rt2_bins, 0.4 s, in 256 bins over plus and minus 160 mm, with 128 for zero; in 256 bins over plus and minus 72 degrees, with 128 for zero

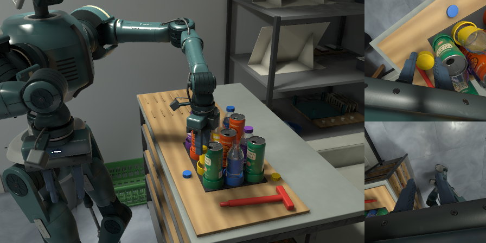R 360 -429 332, 0 0 -100, -85 -53 0, 36. L 498 27 187, 0 0 -100, 21 98 0, 30. Base. Camera 744 -871 763, -29 84 -46, 95 32 -2

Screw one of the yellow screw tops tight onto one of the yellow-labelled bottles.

0 128 128 128 128 128 128 171 122 176 142 128 127 192 196 128 128 128
